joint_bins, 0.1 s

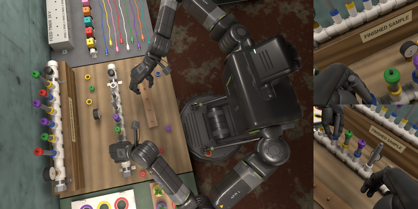R joints 110 60 -92 128 74 -61 64, 455 -139 111, -6 24 -97, 97 25 0, 42, tips 15 18 124, 24 75 125, 6 75 125, -10 40 66, -21 39 59. L joints 80 34 -61 100 52 -78 64, 595 83 84, 0 -29 -96, -100 0 0, 12, tips 15 -28 124, 15 -64 125, 7 -45 62, -10 -42 56, -22 -42 51. Torso joints 180. Base. Camera 464 193 991, -6 -27 -96, -98 19 0

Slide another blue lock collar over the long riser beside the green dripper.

128 128 128 128 128 128 128 112 128 128 128 128 128 128 128 128 128 128 128 128 128 128 128 128 128 128 128 128 128 128 0 127 132 129 127 125 129 128 128 128 128 128 128 128 128 128 128 128 128 128
